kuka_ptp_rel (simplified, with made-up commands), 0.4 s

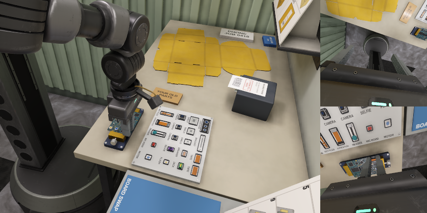R joints 97 35 -119 112 -64 -4 -10, 467 -259 39, 0 0 -100, -8 -100 0, 15. L joints 127 23 -93 133 -74 33 -156, 362 136 308, 0 0 -100, 0 -100 0, 110. Torso joints 716. Base. Camera 637 -710 530, -14 75 -65, 98 21 4

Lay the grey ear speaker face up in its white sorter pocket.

R: PTP_REL {A1 0.65, A2 0.16, A3 0.27, A4 0.37, A5 -0.46, A6 0.57, A7 0.25}
R: GRIP(8.9)
